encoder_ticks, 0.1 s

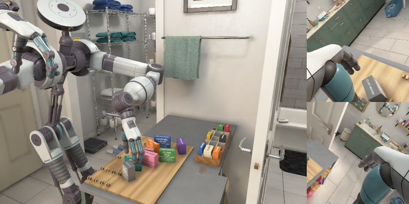R joints 3 77 65 119 90 -107 19, 405 -563 1390, 0 0 -100, 100 0 0, 119, tips 21 -14 152, 30 130 154, 6 130 155. L joints 94 14 -99 110 41 -66 68, 554 -235 949, 0 0 -100, -78 63 0, 79, tips 22 -8 154, 33 -108 155, 9 -108 155. Torso joints 525. Base. Camera 951 -1081 1490, -31 90 -29, 95 32 -1
2085,2930,2789,3406,3074,834,2261,119,21,-14,152,30,130,154,6,130,155,3117,2209,926,3294,2514,1300,2822,79,22,-8,154,33,-108,155,9,-108,155,525,0,0,2048

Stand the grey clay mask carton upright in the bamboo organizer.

2085,2931,2789,3407,3074,835,2263,119,21,-14,152,30,130,154,6,130,155,3101,2192,919,3293,2488,1284,2850,79,22,-8,154,33,-108,155,9,-109,155,525,0,0,2048
